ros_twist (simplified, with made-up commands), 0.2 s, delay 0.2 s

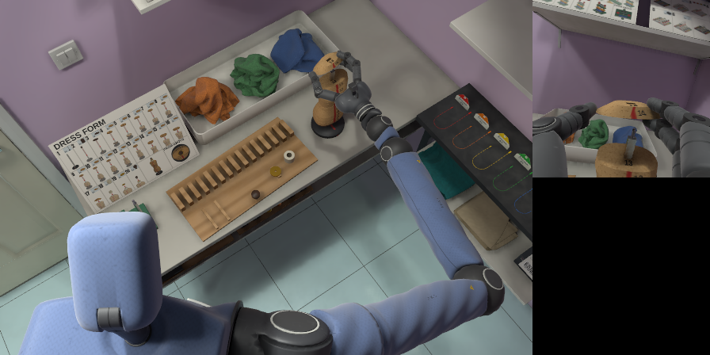R 986 -225 361, 76 65 0, 64 -75 12, 78, tips 0 -51 176, 15 51 178, -15 47 178. Base. Camera -58 -271 1668, 44 12 -89, 16 -99 -5

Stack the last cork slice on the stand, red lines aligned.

twist: {linear: {x: 0.002, y: -0.007, z: -0.014}, angular: {x: 0.03, y: 0.00, z: -0.03}}
gripper: {position: 0.063}
thumb: {thumb_x: 0.000, thumb_y: 0.000, thumb_z: 0.000}
index: {index_x: 0.000, index_y: 0.000, index_z: 0.000}
middle: {middle_x: 0.000, middle_y: 0.000, middle_z: 0.000}
cmd_vel: {linear: {x: 0.000, y: 0.000}, angular: {z: 0.00}}
